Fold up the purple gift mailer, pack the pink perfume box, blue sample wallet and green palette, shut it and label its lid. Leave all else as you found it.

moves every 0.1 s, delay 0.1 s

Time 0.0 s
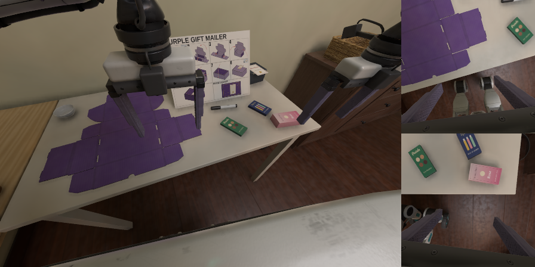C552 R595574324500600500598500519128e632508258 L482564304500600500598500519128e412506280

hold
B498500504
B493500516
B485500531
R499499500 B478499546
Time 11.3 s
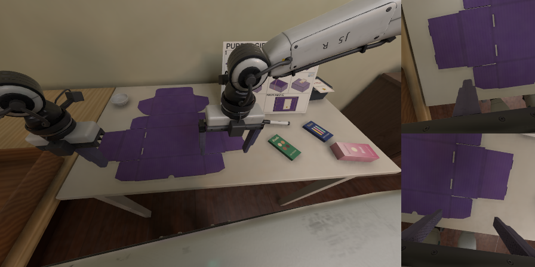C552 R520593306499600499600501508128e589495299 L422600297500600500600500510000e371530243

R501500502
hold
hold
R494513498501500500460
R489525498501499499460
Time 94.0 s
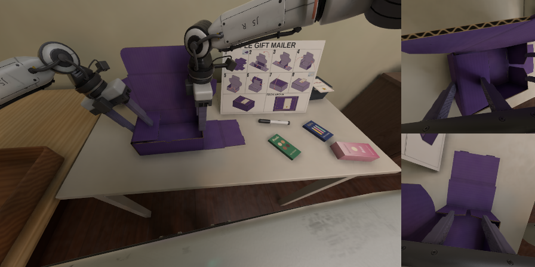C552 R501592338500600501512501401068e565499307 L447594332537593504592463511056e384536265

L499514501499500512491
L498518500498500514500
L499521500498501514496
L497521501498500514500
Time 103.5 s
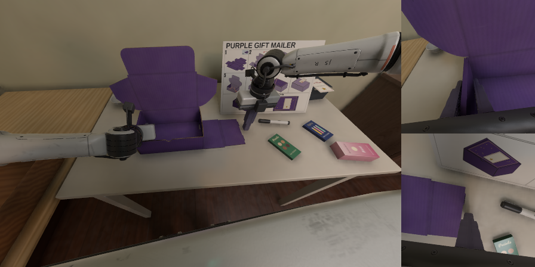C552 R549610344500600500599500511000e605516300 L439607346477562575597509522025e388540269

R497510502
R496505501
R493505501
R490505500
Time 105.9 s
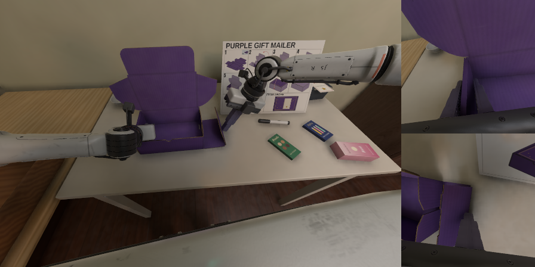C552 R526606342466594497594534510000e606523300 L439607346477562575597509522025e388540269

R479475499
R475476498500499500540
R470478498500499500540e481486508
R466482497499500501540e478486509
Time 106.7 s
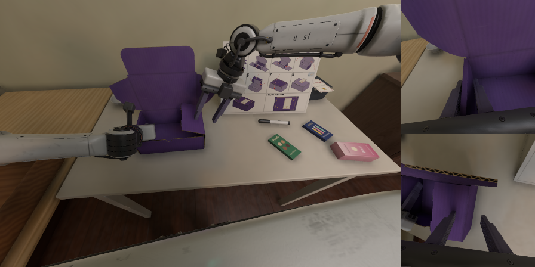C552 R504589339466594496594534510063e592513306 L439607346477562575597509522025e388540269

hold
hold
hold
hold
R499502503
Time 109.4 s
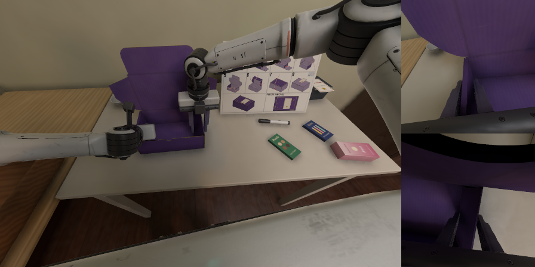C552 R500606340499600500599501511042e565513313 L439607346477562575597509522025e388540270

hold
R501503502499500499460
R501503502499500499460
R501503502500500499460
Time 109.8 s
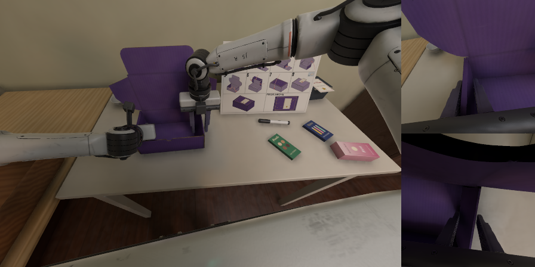C552 R500607340499600500599501511042e565513313 L439607346477562575597509522025e388540270

hold
R501501501500500500490
R496501500500500501494 L495515502503497504505
R495501500500500500495
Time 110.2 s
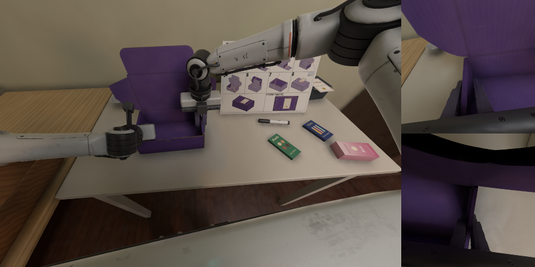C552 R501607340500600500599500511009e565513313 L438607346477562575597509522025e388540269

R498500501500500500493
R498499501499500500492
R499498501499500500493
R498497500500500500495
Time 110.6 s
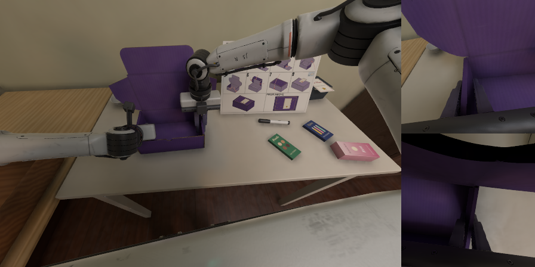C552 R501607340500600500599499511010e565513313 L438607346477562575597510522025e388540269

R498497500500500500495
R498498500500500500495
hold
hold
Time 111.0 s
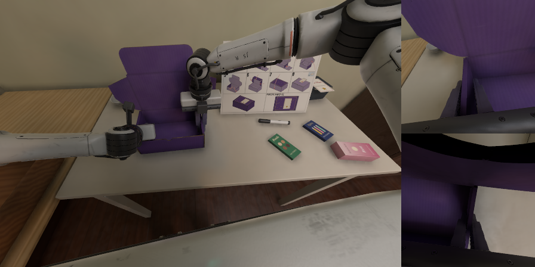C552 R502606340501600501599499512008e565513312 L439607346477562575597509522025e388540269

hold
hold
hold
R499501501500500500500
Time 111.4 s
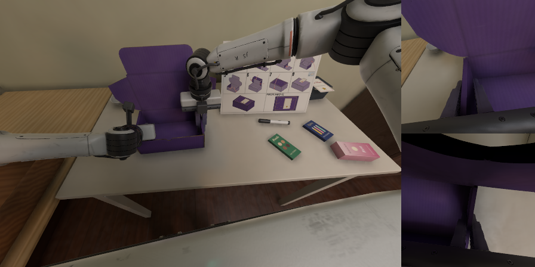C552 R502606340501600501599499512008e565513312 L439607346477562575597509522025e388540269

hold
hold
hold
R499501501
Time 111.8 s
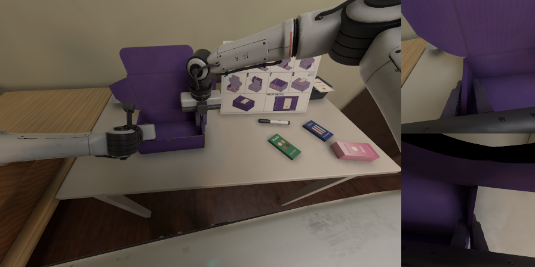C552 R502607340501600500599499512008e566513312 L439607346477562575597510522025e388540269

hold
hold
hold
R499500501500500500510
R499500501500500500508
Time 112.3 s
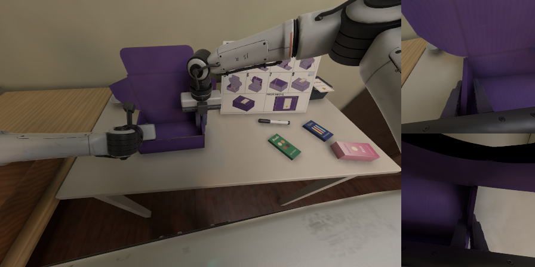C552 R502607340500600500599500512008e566513312 L439607346477562575597510522025e388540270

hold
hold
R501502502 L495515502
R501501505504500499500
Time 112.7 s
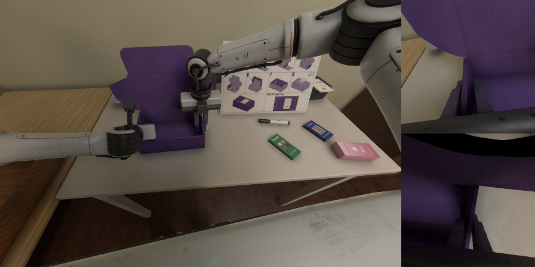C552 R501607340500600501599500512016e566513312 L439607346477562575597510522025e389540270

R501500509511500497504
R501499512516500495500
R501500512518501495507
R501500513518501496500 L495514502503498503505
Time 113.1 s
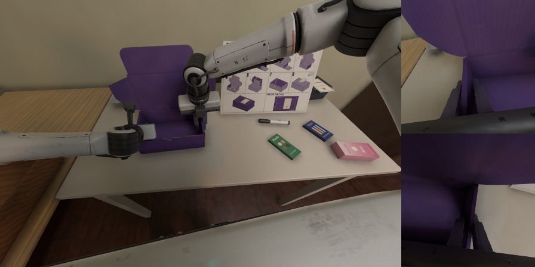C552 R501606343505598518599493511017e564509311 L439607346476563574597510523024e389540270

R501501513518501497503
R501501514519502497500e486494497
R501501513519502498500e489504501 L496514502504498503505
R501502513518502499500e491509503
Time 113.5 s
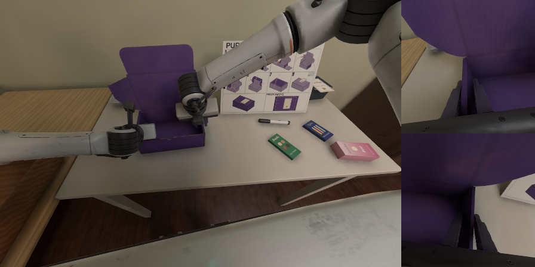C552 R502605348509589545599487506027e558504309 L439607346476563574597510523023e389540270

R501502513518502500505e490510503 L496514502504498503505
R502502512518501500500e493516505
R502502510517500501500e496520506
R502502509514501501500e496518505 L496514502504498504505
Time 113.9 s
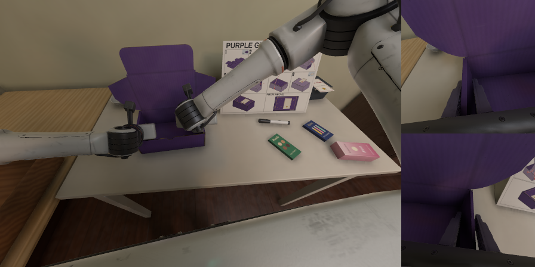C552 R502605352510576565599486501033e554508311 L439607346476563574597509523023e389540270

R501503508511501501495
R501504506507501500500
R501505503
R501506502
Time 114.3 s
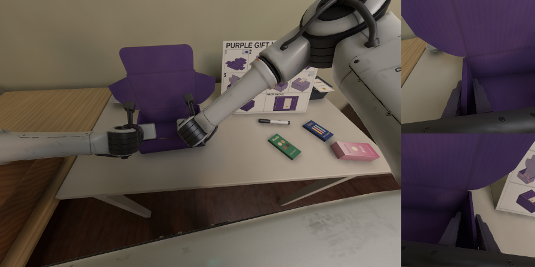C552 R502605354508563577599489499034e552514312 L439607346476563574597510523023e389540270

hold
R501507502500502498495 L496514502
hold
hold
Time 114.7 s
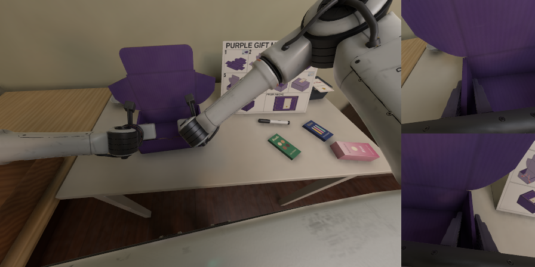C552 R502606354506563577599490500029e553514313 L438607346476563574597510523023e389540270

hold
R501506502500502498495
hold
hold
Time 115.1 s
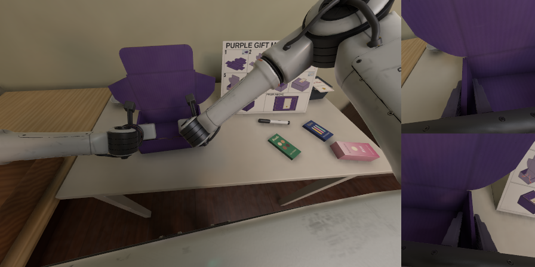C552 R502606354505563577599490501027e553514313 L438607346476563574597510523023e389540270

hold
R500506501500503498495
hold
R500506501500503498505
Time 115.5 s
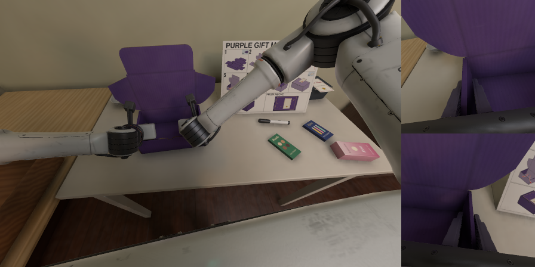C552 R502606354505563577599490502026e553514313 L438607346476563574597510523023e389540270

hold
R501506502500504498504
R501508502501504498500
R501510503502504498504
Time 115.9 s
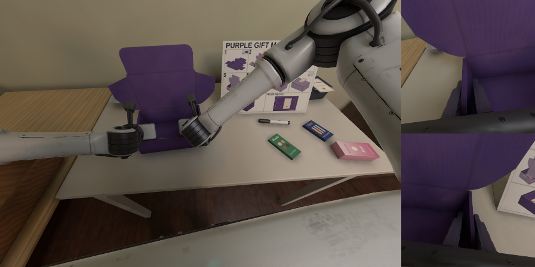C552 R502606354504564577600491502025e554514313 L438607346476563574597510523023e389540270

R501513504503504498500
R502515504504505497504
R502517504504505497500
R502519505
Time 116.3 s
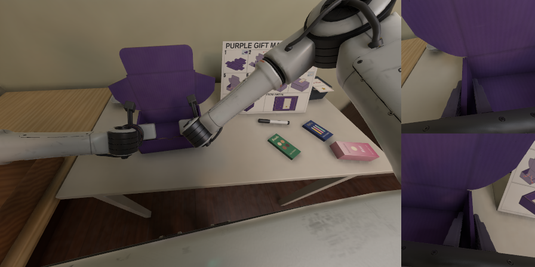C552 R501606355503563578600491503024e554514313 L438607346476563574597510523023e389540270

R502520505505506497500
R502521505
hold
R502520505505505497500
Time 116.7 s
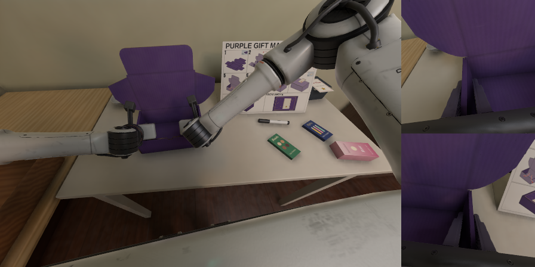C552 R501606355503563578600492503024e554515313 L438607346476563574597510523023e389540271

hold
hold
R502522505506505497500
R503523504
R504524504507505498500
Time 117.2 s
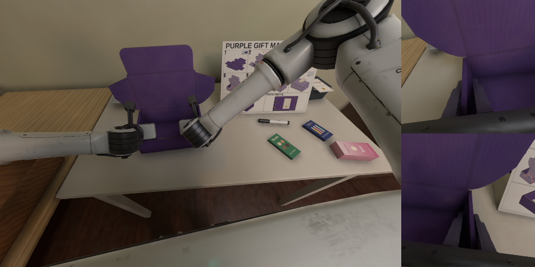C552 R501606355503563578600492503025e554515313 L438607346476563574597510523023e389540271

R504525504
hold
R504524504507505497504
hold
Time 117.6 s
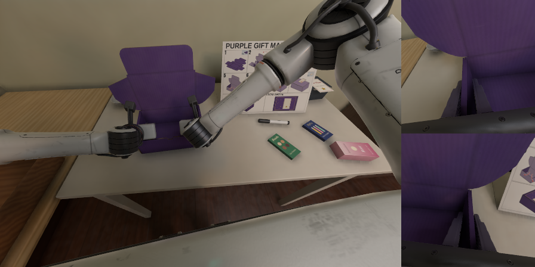C552 R501607355503563578600492502025e554515314 L438607346476563574597510523022e389540271

hold
hold
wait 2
R504523504508505497519 L496514502504498503522
hold
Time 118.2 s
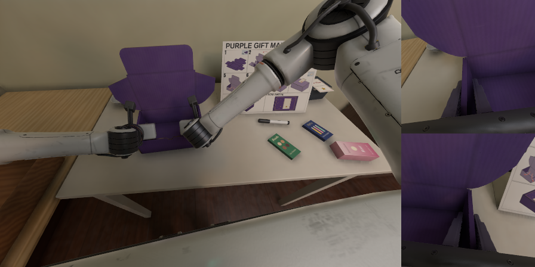C552 R501607355503563578600492503025e554515314 L438607346476563574597510523022e389540271

R503521504
L496514502
hold
hold
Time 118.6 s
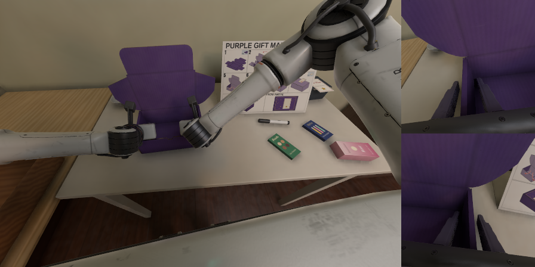C552 R502608355503563577600492502044e554515313 L438607346475563574597510524044e389540271

R501509503504502498500 L497502500499498501500
R498488501496499498500 L498481495491499497500
R498463498490497499500 L500457492486501494500
R497449489482495502500 L504447486480504491500
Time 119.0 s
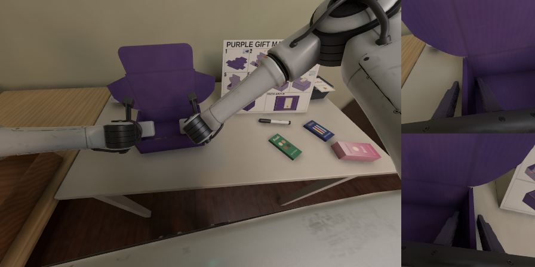C552 R502606353503569572599491505044e557511311 L438604344476569568597510523044e388535268

R502453485477495503537 L502450485476501487492
R510460483475496503500 L495454485475493484500
R523472482480497503500 L487457486478483482500
R541488485 L479459489482473481500
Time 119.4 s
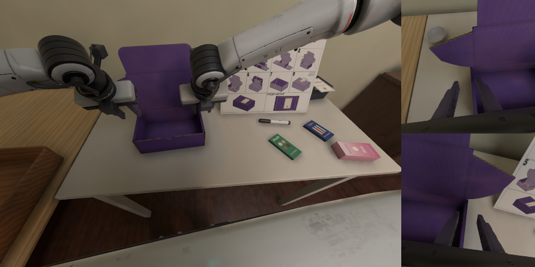C552 R503586348496589546599497514044e575498305 L437582338491591540597499524044e385521264

R552501487 L475463494485467482500
R555504488 L476467499486465482500
R555503489499500500500e552509473 L480473504486465482500
R555504489e551514469 L484480510486465483500
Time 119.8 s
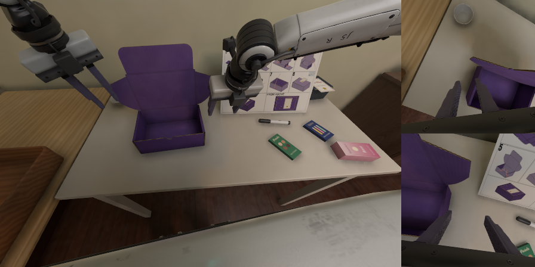C552 R524583342494592539599500515081e598500297 L428565335507598516573484566036e384516262

R555504489e552528467 L489487517486465483500
R555504488e550536463 L494494523486465483500
R555504489e545540458 L496499528486465483500
R555503489 L497501530487465483500
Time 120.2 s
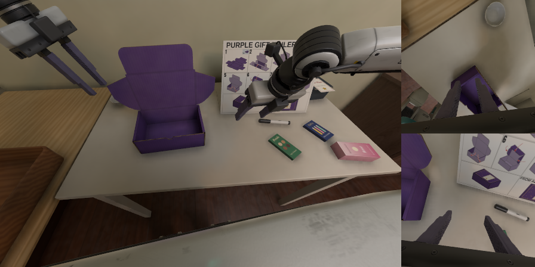C552 R545584337493592539599501516081e621511282 L423558340526596504531488594036e391516268

R556504489 L498501524490472488500
R556504489 L498501512496487495500
R555503489500501499500 L499500503500497499500
R554502489500502499500
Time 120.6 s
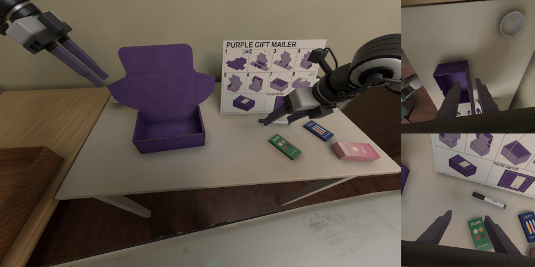C552 R573586332493592538599501516081e636530259 L422558351545589503485504599036e399517276

R552502490501507498500
R549503492501513498500e500526469 L499501501
R544502493501521497500e499518480
R539502494502529497500e499510489
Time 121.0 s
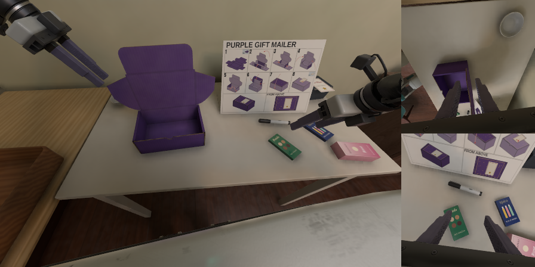C552 R595587327498592540600500506081e638545241 L422558351545589504485503599036e399517276

R536501494503535496500e500500498 L500501500
R533501493503539496500e501493507
R531500493503541496500e502488514
R531500493504541496500e502482516
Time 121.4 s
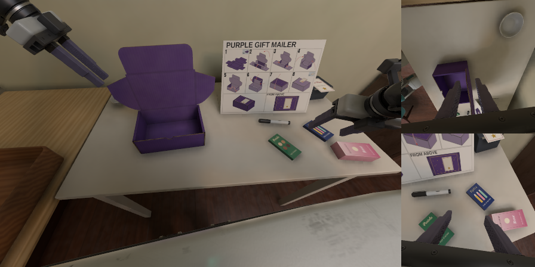C552 R611587324522590538590496456081e638547239 L422558351545589504485503599036e399517276

R531501492504541496500
R529501491504541496500
R528501490504542496500
R528501489504542497500
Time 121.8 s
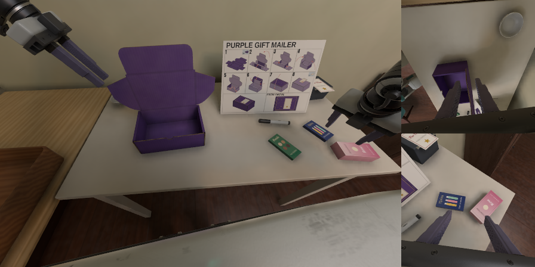C552 R625588320547586521547496412081e638539247 L422558351545589504485503599036e399517276

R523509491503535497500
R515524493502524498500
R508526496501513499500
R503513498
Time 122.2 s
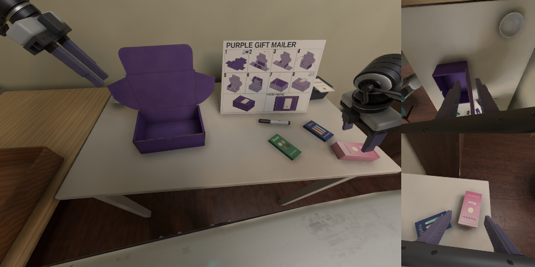C552 R635593316556583497496499400081e637534255 L422558351545589504485503599036e399517276

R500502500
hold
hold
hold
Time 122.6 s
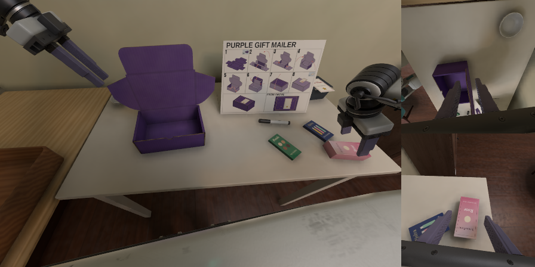C552 R636596316556583495492500400081e637534255 L422558351545589504485503599036e399517276

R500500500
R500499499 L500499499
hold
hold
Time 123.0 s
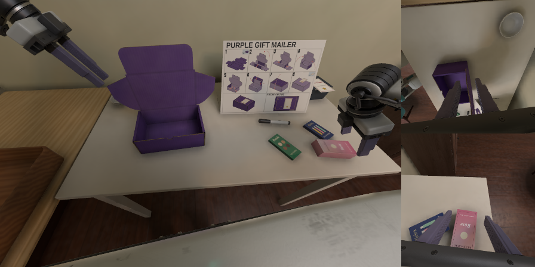C552 R636596316556583495492500400081e637534255 L422558351545589504485503599036e399517276

hold
R478500503
R455501506
R447501508
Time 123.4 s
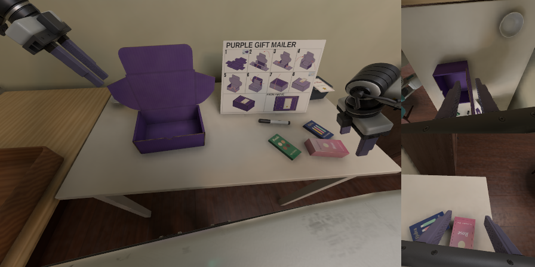C552 R632596316555583496493500400081e636533258 L422558351545589504485503599036e398517276

R452503507500501500500
R478513504 L501500500
R505523500
R517525498
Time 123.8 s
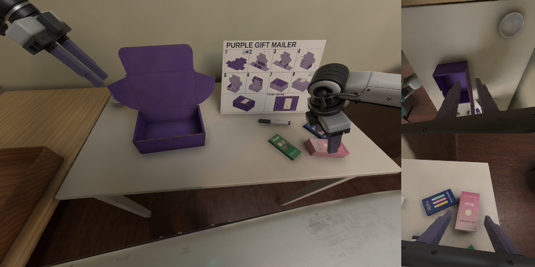C552 R614598319556582495492500400081e631527273 L422558351545589504485503599036e399517276

R516522499
R511516499
R508510499
R504505500
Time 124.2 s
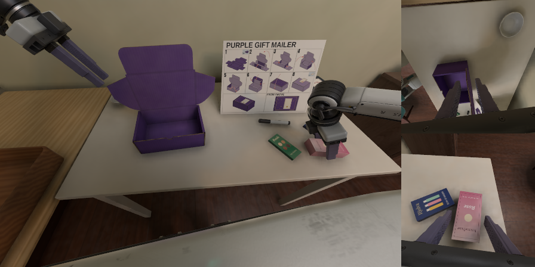C552 R620608318556583495492500400081e632530270 L422558351545589504485503599036e399517276

hold
hold
R500500500501500500495
hold
